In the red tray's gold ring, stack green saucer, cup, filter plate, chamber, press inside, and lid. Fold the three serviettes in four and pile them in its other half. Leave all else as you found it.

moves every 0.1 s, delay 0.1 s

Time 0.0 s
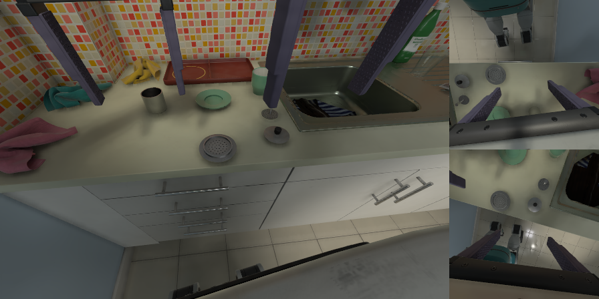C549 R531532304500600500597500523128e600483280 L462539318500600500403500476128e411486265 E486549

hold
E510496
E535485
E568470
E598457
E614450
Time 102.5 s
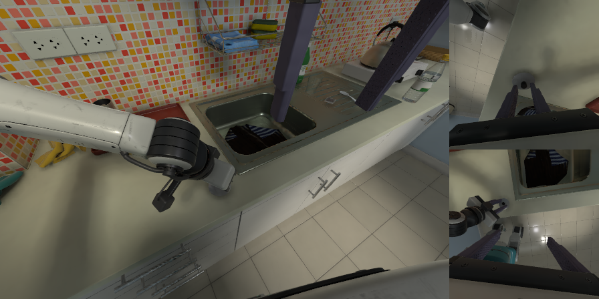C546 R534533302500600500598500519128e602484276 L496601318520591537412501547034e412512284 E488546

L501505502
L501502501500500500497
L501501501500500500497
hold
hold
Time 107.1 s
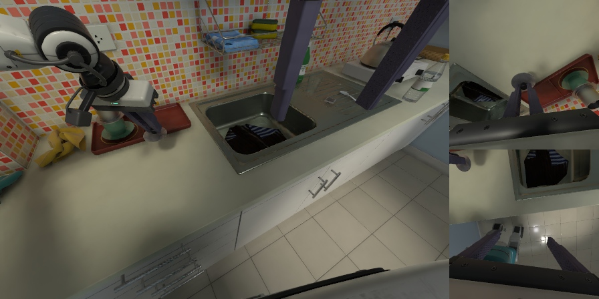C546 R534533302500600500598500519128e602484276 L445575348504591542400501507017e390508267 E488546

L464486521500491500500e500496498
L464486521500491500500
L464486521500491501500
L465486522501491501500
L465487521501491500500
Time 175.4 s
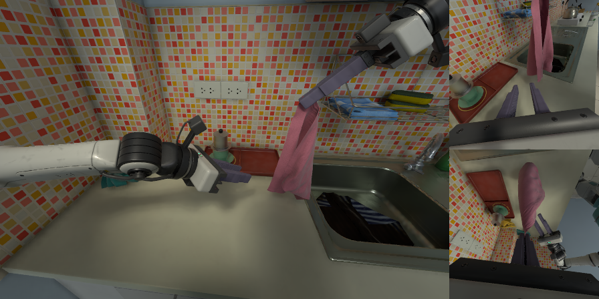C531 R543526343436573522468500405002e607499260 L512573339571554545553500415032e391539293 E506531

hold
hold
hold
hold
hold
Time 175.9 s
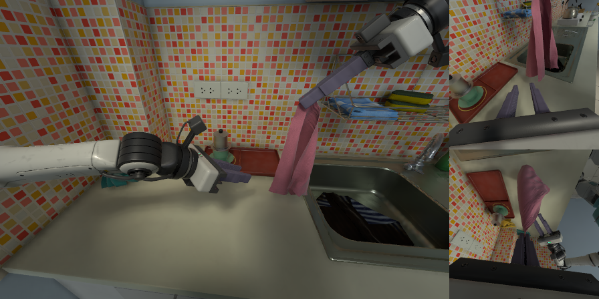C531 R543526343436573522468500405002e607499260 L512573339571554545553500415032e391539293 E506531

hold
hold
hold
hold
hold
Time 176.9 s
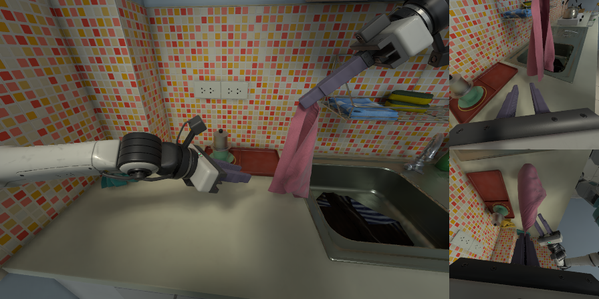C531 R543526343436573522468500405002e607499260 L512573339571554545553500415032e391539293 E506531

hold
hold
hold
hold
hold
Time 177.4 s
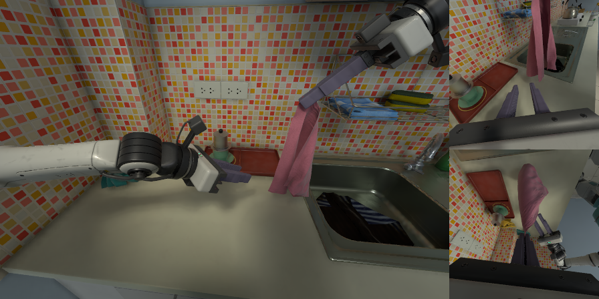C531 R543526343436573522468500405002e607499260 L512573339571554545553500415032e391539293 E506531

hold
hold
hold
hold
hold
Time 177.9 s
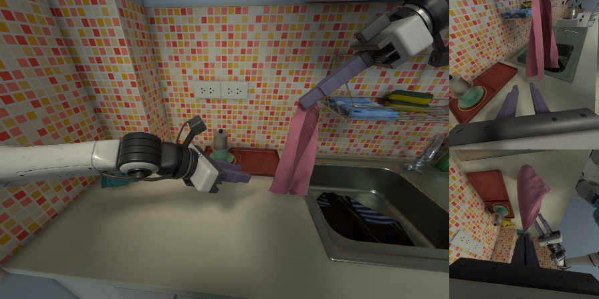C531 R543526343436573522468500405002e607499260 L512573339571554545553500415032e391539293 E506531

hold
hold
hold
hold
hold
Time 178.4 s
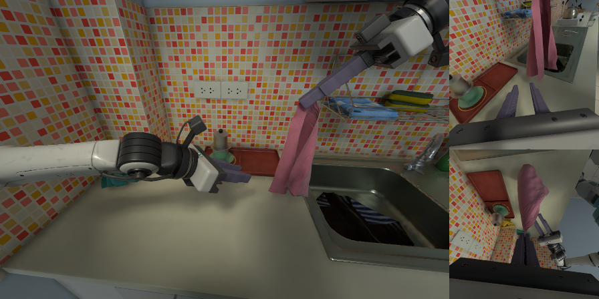C531 R543526343436573522468500405002e607499260 L512573339571554545553500415032e391539293 E506531

hold
hold
hold
hold
hold
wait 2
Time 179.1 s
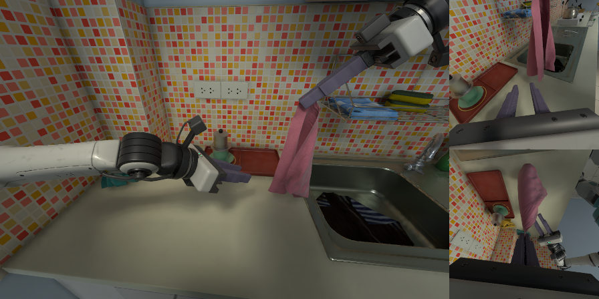C531 R543526343436573522468500405002e607499260 L512573339571554545553500415032e391539293 E506531

hold
hold
hold
hold
hold
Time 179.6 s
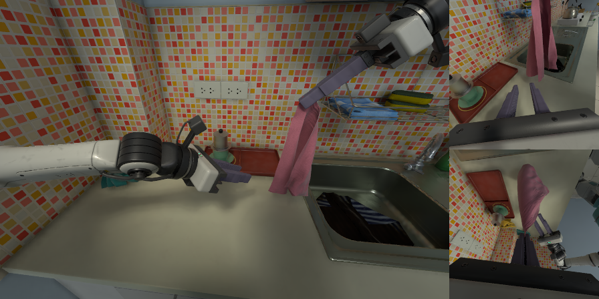C531 R543526343436573522468500405002e607499260 L512573339571554545553500415032e391539293 E506531

hold
hold
hold
hold
L501500499500501500500e501497500
L503501498500504499500e499497499
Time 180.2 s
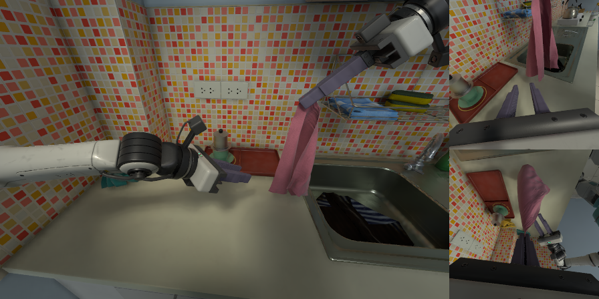C531 R543526343436573522468500405002e607499260 L512573339571554545553500415032e391538293 E506531

L505502497500507499500
L506503497500510499500
L509505495501513499500
L510504494501515498500
L510504494500515498500
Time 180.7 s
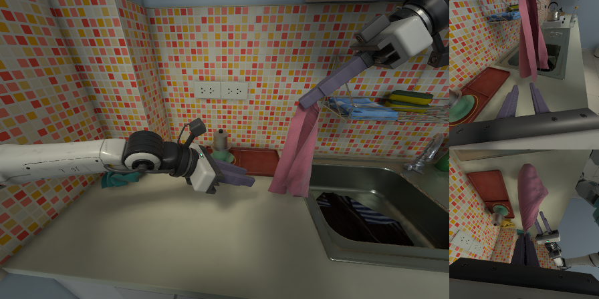C531 R543526343436573522468500405002e607499260 L516575337579553531537500407032e391538293 E506531

L510504495501514498500
L511503495501513498500
L511505496501511499500
L512506498501507500500
L513506500500504500500
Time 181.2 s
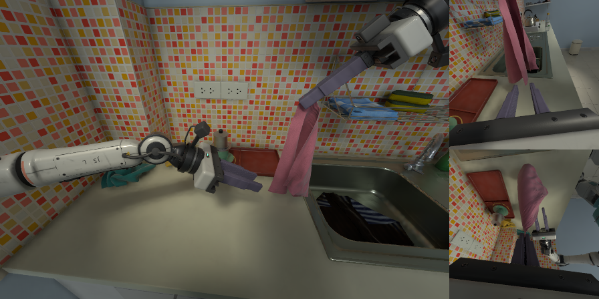C531 R543526343436573522468500405002e607499260 L522577334586550512514500401032e395544296 E506531

L513505500
L511504501
L508503501
L505502501
L502501501
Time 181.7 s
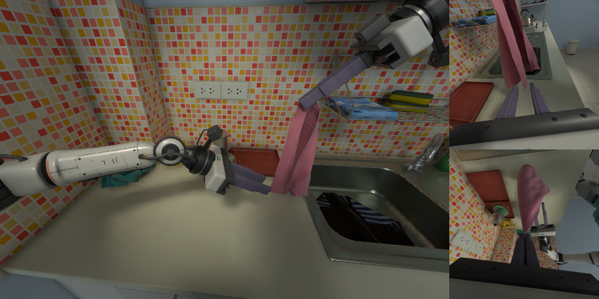C531 R543526343436573522468500405002e607499260 L528580335586550510512499401032e400546299 E506531

hold
hold
hold
hold
hold
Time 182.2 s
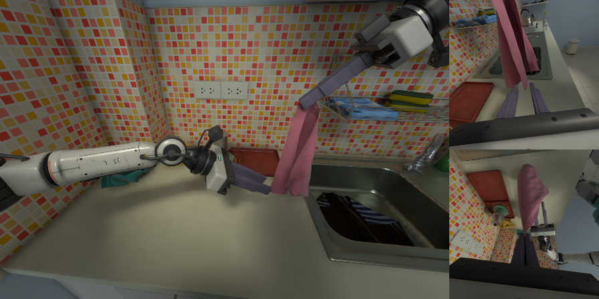C531 R543526343436573522468500405002e607499260 L528580335586550510512499401032e401546299 E506531

hold
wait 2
L501501500
L503502500
L506503501
L507503501
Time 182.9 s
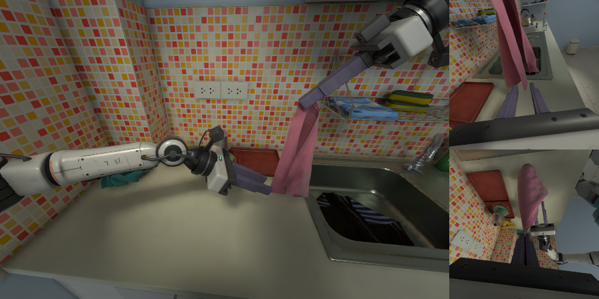C531 R543526343436573522468500405002e607499260 L529580335586550510512499401032e401546300 E506531

L509504501e507497504
L510505501
L510504501
L508504501
L505503501
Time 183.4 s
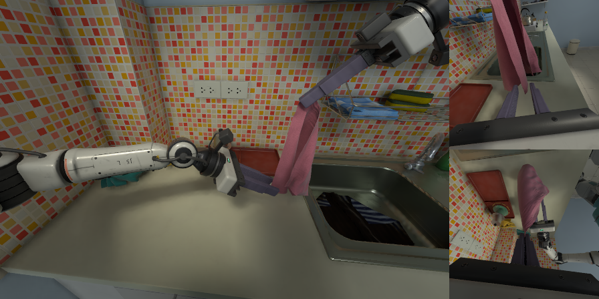C531 R543525343436573522468500405002e607498260 L534582335586550510512499401032e405545302 E506531

L503501500
hold
L500500500
hold
hold
L500500501500500500494
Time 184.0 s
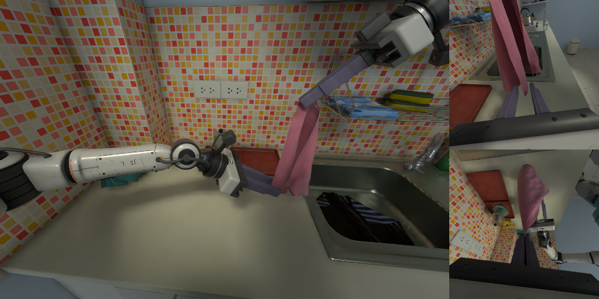C531 R543525343436573522468500405002e607498260 L535583336586550510512499401032e407546303 E506531

hold
hold
hold
L500500499500500500494
hold
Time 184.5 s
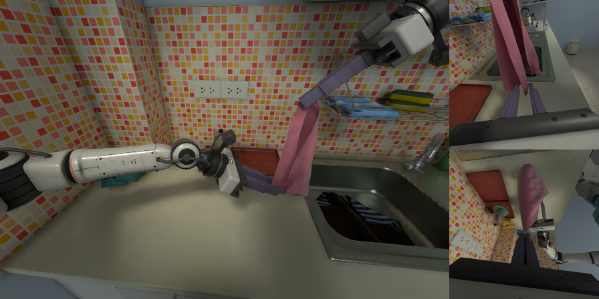C531 R543525343436573522468500405002e607499260 L535583336586550510512499401020e407546303 E506531

L500500500500500500494
hold
L500500500500500500495
hold
L500500500500500500497
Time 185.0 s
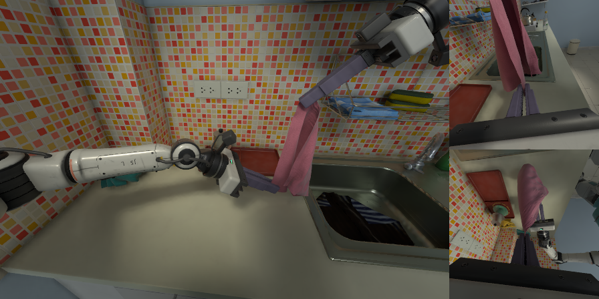C531 R543525343436573522468500405002e607499260 L535583336586550510512499401008e407546303 E506531

hold
L500500500500500500497
hold
hold
L500500500500500500504
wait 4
R500501500500500501500 L497498501500500502500
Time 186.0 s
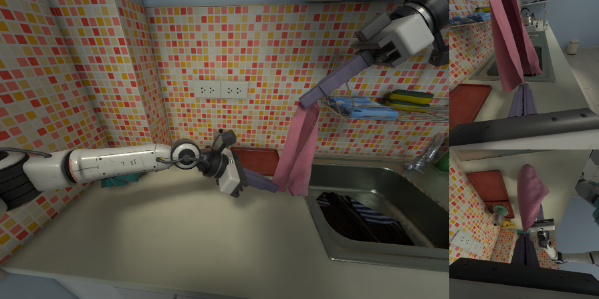C531 R543525343436573522468500405002e607499260 L535583336586550510512499401002e407546303 E506531

R500502500 L492496501500501504500
R500503499500500502500 L486492502499501507500
R500503499501499503500 L481488503499501509500
R500504499501498504500 L477486503499502512500
R500505498501498505500 L473485503499502514500
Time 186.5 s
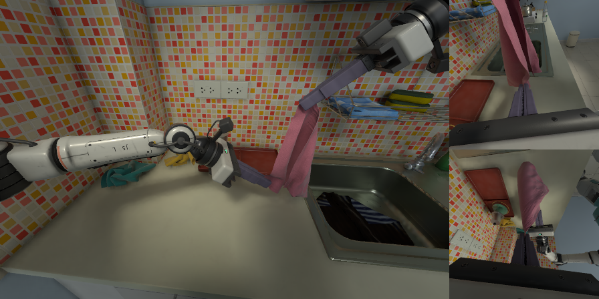C531 R543527343433571522469500405002e609500259 L528579337580560508510500401002e405541302 E506531

R500506498502499505500 L471484504498502515500
R500505498502499505500 L472483504498501515500
R500505499501498505500 L473481504499501515500
R500506499501498504500 L474480505499502514500
R499507499501499503500 L476479505499502513500
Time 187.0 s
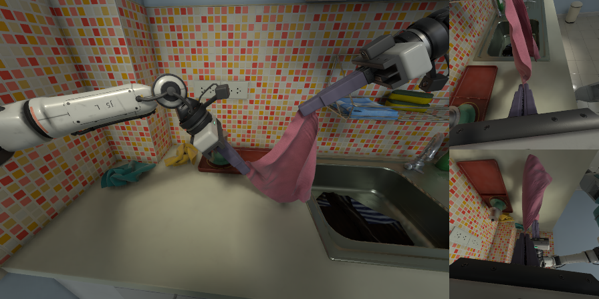C531 R543530342426563521472500404002e613505258 L513569339561579505508500400002e406528301 E506531

R499506499500499503500 L477477505499502513500
R499506499500499503500 L479475506499501513500
R499507499501499503500 L481475507499501512500
R499507499501498503500 L481475507500501512500e518475497
R499507499500498503500 L480474506500502512500
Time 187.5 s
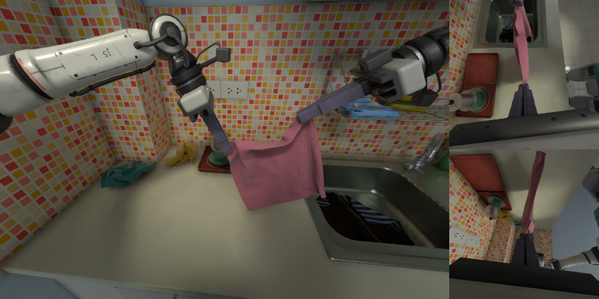C531 R542534341422559521474500403002e616509257 L501555342540591501505500400002e413516300 E506531

R499506499500499502500 L480473506500502512500
R499506499501499502500 L481474507500501512500
R499506499501499502500 L483477506500501510500
R499505499500499502500 L486480505500501509500
R499504499 L489486504500500507500
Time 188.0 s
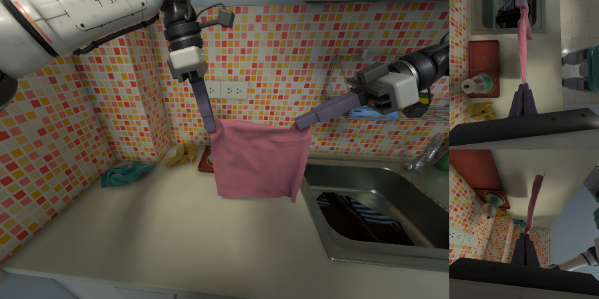C531 R542537341419555519477500403002e618513257 L490542346521598500502500400002e424505298 E506531

R500503500500500501500 L493491502500500504500
R500501500
L499499501500500501500
R501500500
hold
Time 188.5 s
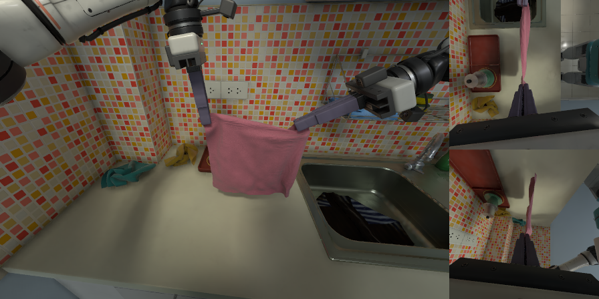C531 R541538341418554519477500403002e619514257 L488538347515599500502500400002e430502297 E506531

hold
hold
hold
hold
hold
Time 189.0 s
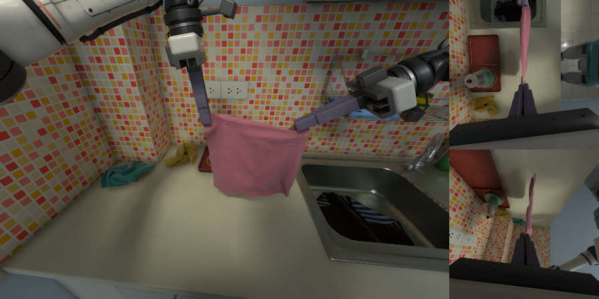C531 R541538341418554519477500403002e619514257 L488538347515599500502500400002e430502297 E506531

hold
hold
hold
hold
hold
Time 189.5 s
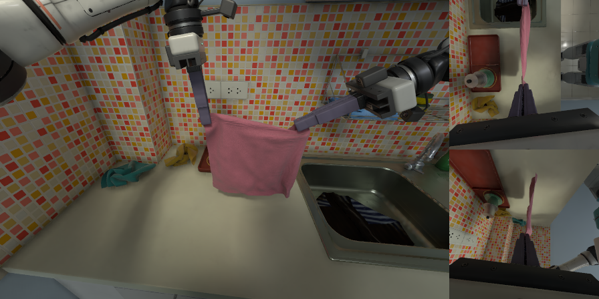C531 R541538341418554519477500403002e619514257 L488538347515599500502500400002e430502298 E506531

hold
hold
hold
hold
hold
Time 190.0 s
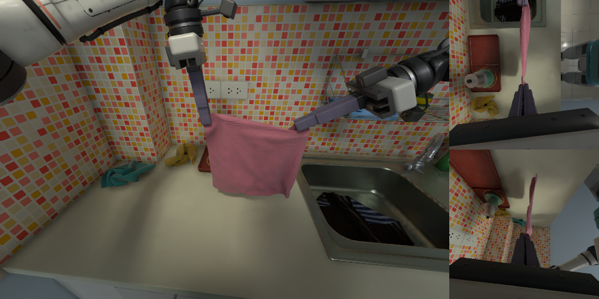C531 R541538341418554519477500403002e619514257 L488538347515599500502500400002e430502298 E506531

hold
R501501503501500500500 L500500503501500500500
R501501507e496497504 L500501508503500500500
R502502513503500499500 L500503514505500499500
R502502518505500499500 L500504519506500499500
R503503523505500499500 L500505523508500499500
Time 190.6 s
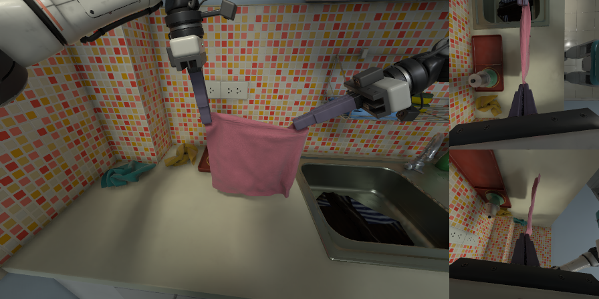C531 R542539344418554521477503403002e617514259 L488539350516599504502504400002e430502298 E506531

R504504527506500499500 L501506527509500499500
R503504528506500499500 L500506529510500499500
R504504528506500499500 L500506529510500499500
R504505524506501499500 L500506525509500499500
R503506519505501499500 L500507519508500499500
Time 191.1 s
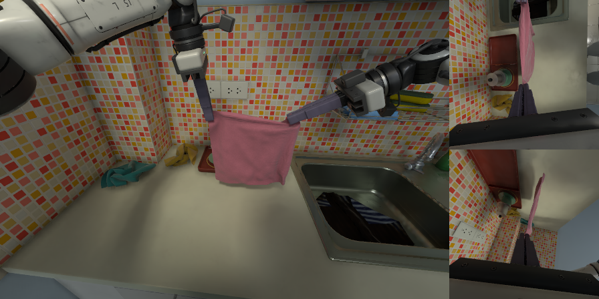C531 R543540358419552525478513403002e612516268 L489542364517596520502520402002e430504299 E506531

R502508511504501499500 L499509511506500500500
R502510504503501500500 L498510504504499500500
R502511497e507502494 L498511497
R502513492 L498512492
R500513489500500499500 L497513490500500500500
